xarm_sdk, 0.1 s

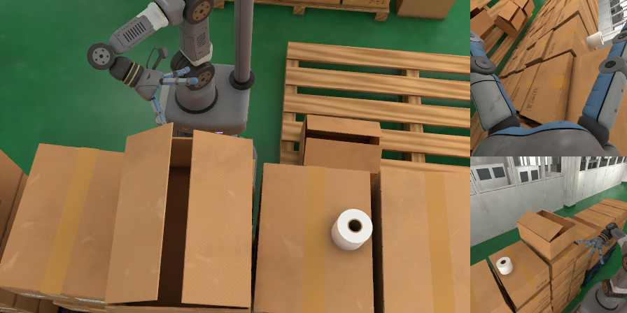R 237 17 1311, 18 85 -50, 98 -13 14, 126, tips 0 -104 99, 102 0 103, 0 102 103, -102 0 103. Camera 844 215 2361, -41 -4 -91, -10 99 0
arm.set_servo_cartesian([237.3, 17.3, 1311.2, 164.1, -58.8, 96.2])
arm.set_gripper_position(850)
arm.move_thumb(0.0, -104.5, 99.5)
arm.move_index(101.6, 0.0, 102.9)
arm.move_middle(0.0, 101.6, 102.9)
arm.move_ring(-101.6, 0.0, 102.9)

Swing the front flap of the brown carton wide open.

arm.set_servo_cartesian([237.4, 17.1, 1330.3, 164.0, -58.8, 96.2])
arm.move_thumb(0.0, -104.8, 99.0)
arm.move_index(104.8, 0.0, 98.6)
arm.move_middle(0.0, 104.8, 98.6)
arm.move_ring(-104.8, 0.0, 98.6)
